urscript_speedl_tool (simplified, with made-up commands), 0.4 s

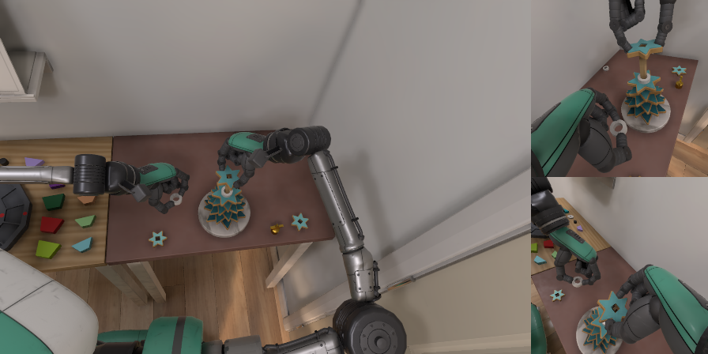R 19 634 367, -26 94 -24, -65 1 76, 24, tips 15 18 124, 15 70 125, 7 45 65, -10 42 58, -21 41 53. L -94 723 335, 35 91 -21, -52 0 -86, 10, tips 17 -29 106, 18 -63 109, 7 -45 62, -10 -43 56, -22 -42 51. Base. Camera 1667, 13 86 50, 99 -15 0

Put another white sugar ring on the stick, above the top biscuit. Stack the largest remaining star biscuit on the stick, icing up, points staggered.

right: speedl(in_tool([-0.034, 0.000, 0.091, 0.00, 0.00, 0.00]), a=5)
right: rq_move(232)
right: set_thumb([0.000, 0.000, 0.000])
right: set_index([0.000, 0.000, 0.000])
right: set_middle([0.000, 0.000, 0.000])
right: set_ring([0.000, 0.000, 0.000])
right: set_little([0.000, 0.000, 0.000])
left: speedl(in_tool([0.000, 0.000, 0.000, 0.00, 0.00, 0.00]), a=5)
left: rq_move(255)
left: set_thumb([0.000, 0.000, 0.000])
left: set_index([0.000, 0.000, 0.000])
left: set_middle([0.000, 0.000, 0.000])
left: set_ring([0.000, 0.000, 0.000])
left: set_little([0.000, 0.000, 0.000])
set_base([0.000, 0.000, 0.000])
